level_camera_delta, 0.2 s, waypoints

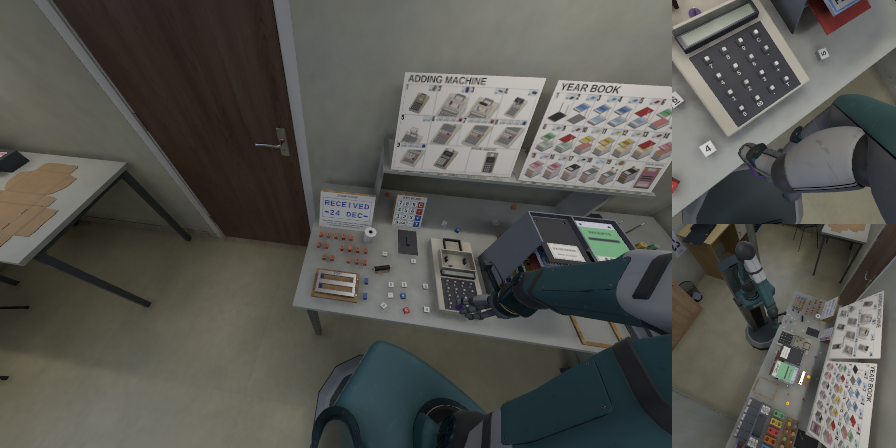R 371 680 174, -60 80 -5, 80 60 7, 0, tips 49 49 118, 21 48 122, 6 38 106. Base. Camera 851, 0 81 59, 100 0 0

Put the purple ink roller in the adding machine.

R503503505500496500500t499500500i500500499m500500500 B500500500
